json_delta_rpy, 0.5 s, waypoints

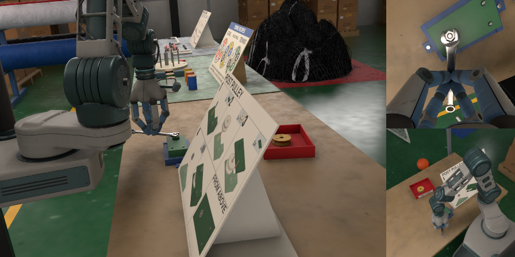R 336 179 70, 0 0 -100, -99 -11 0, 5, tips 0 -12 158, 14 0 158, 0 13 159, -13 0 158. Base. Camera 175 -928 471, 24 91 -35, 96 -28 -8

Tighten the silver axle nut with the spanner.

{"arm": {"position": {"x": 32.4, "y": 23.7, "z": 0.2}, "rotation": {"roll": 0.0, "pitch": 0.2, "yaw": -30.4}, "grip": 0.00, "thumb": {"thumb_x": 0.0, "thumb_y": 26.6, "thumb_z": -17.3}, "index": {"index_x": -34.9, "index_y": 0.0, "index_z": -25.6}, "middle": {"middle_x": 0.0, "middle_y": -36.3, "middle_z": -27.4}, "ring": {"ring_x": 35.1, "ring_y": 0.0, "ring_z": -26.4}}}
